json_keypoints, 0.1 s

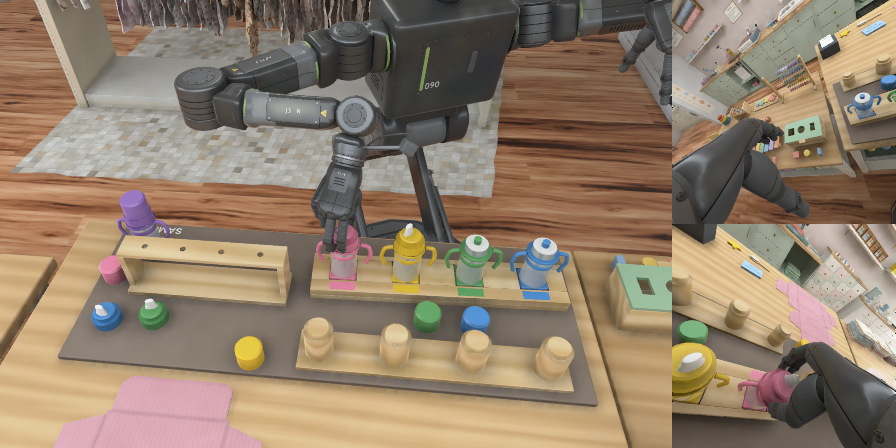R 384 -345 139, 1 0 -100, 77 -63 1, 45, tips 15 17 124, 24 77 125, 5 77 125, -10 43 56, -22 42 51. L 373 243 352, 0 0 -100, -100 0 0, 96, tips 15 12 123, 21 -106 124, 4 -106 125, -13 -107 122, -28 -104 102. Base. Camera 1028 -556 855, -67 20 -71, 30 95 -1
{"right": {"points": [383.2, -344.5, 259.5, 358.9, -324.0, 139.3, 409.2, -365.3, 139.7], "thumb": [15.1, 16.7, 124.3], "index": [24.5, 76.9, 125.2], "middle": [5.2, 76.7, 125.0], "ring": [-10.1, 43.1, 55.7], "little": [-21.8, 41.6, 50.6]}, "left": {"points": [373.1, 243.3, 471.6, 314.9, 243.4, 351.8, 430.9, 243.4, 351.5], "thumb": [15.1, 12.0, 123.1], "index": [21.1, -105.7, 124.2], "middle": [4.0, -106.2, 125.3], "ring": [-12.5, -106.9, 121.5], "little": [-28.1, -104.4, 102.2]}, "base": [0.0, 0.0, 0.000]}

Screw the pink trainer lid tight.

{"right": {"points": [384.3, -344.6, 259.6, 365.7, -328.0, 139.5, 403.5, -361.2, 139.6], "thumb": [21.0, 56.1, 111.0], "index": [21.8, 55.6, 120.2], "middle": [5.9, 57.7, 119.0], "ring": [-10.4, 42.5, 56.0], "little": [-21.4, 41.6, 50.6]}, "left": {"points": [374.2, 243.8, 471.2, 315.8, 243.8, 351.4, 431.8, 243.9, 351.0]}, "base": [0.0, 0.0, -0.001]}
